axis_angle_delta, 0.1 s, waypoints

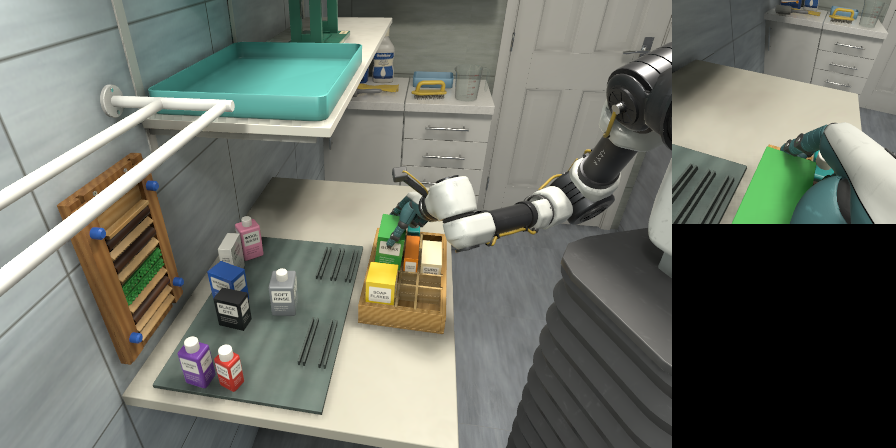R 282 -471 138, 45 -26 -86, -42 -91 6, 88, tips 15 -4 125, 24 101 126, 6 98 125, -10 43 56, -22 42 51. Base. Camera 571 344 696, -16 -83 -54, -98 20 -2

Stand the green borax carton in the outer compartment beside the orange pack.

position: 0.1 -0.1 -0.2; rotation: 0.79 0.61 0.02 1.4; gripper: 7.4; thumb: 0.2 1.7 0.2; index: -0.1 -0.6 0.2; middle: -0.1 -1.0 0.0; ring: 0.0 0.0 0.0; little: 0.0 0.0 0.0
base: 0.0 0.0 0.0
